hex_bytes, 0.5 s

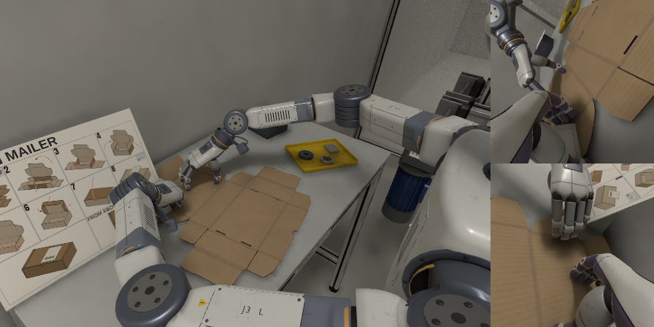R -88 657 817, -2 100 0, -93 -2 -38, 75, tips 15 2 124, 21 92 125, 4 92 125, -12 93 121, -28 94 108. L -171 656 683, -20 93 29, -60 12 -79, 64, tips 13 -5 124, 21 -84 126, 4 -83 126, -12 -84 122, -27 -81 109. Base. Camera 675, 4 57 82, 100 -7 0

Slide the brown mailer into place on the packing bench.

80080080080080080034180D8007FC8008008008008008008008008008008008007FE83D80283180A7C78017FB7EC7FC7FF87B8018088397F97FF8427FD7FD7BF807800800800
